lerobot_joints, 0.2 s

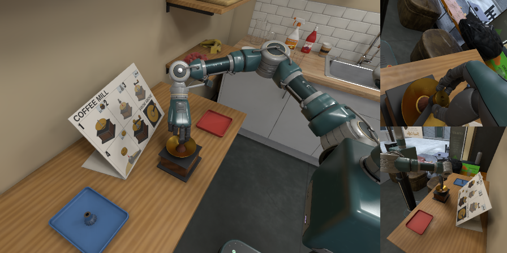R joints 109 35 -115 81 -34 78 87, 518 -77 167, 1 1 -100, -59 81 0, 22, tips 17 28 124, 25 65 125, 6 66 126, -10 40 61, -21 40 55. Torso joints 707. Base. Camera 295 365 675, 30 -67 -68, -87 -48 9
{"j1.pos": 109.2, "j2.pos": 34.9, "j3.pos": -114.8, "j4.pos": 80.9, "j5.pos": -34.4, "j6.pos": 78.2, "j7.pos": 86.8, "grip.pos": 23, "thumb_x.pos": 16.7, "thumb_y.pos": 28.4, "thumb_z.pos": 124.0, "index_x.pos": 24.7, "index_y.pos": 64.8, "index_z.pos": 125.4, "middle_x.pos": 6.0, "middle_y.pos": 66.1, "middle_z.pos": 125.5, "ring_x.pos": -9.7, "ring_y.pos": 40.2, "ring_z.pos": 61.1, "little_x.pos": -20.7, "little_y.pos": 39.7, "little_z.pos": 55.1, "t1.pos": 706.7, "forward.pos": 0.0, "left.pos": 0.0, "turn_left.pos": 0.0}

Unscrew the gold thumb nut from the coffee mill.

{"j1.pos": 106.6, "j2.pos": 25.8, "j3.pos": -112.9, "j4.pos": 71.1, "j5.pos": -37.7, "j6.pos": 96.8, "j7.pos": 63.5, "grip.pos": 7, "thumb_x.pos": 13.7, "thumb_y.pos": 39.4, "thumb_z.pos": 121.0, "index_x.pos": 23.0, "index_y.pos": 55.7, "index_z.pos": 122.9, "middle_x.pos": 6.5, "middle_y.pos": 58.1, "middle_z.pos": 122.7, "ring_x.pos": -9.7, "ring_y.pos": 40.2, "ring_z.pos": 58.1, "little_x.pos": -20.7, "little_y.pos": 39.2, "little_z.pos": 54.0, "t1.pos": 706.0, "forward.pos": 0.0, "left.pos": 0.0, "turn_left.pos": 0.0}
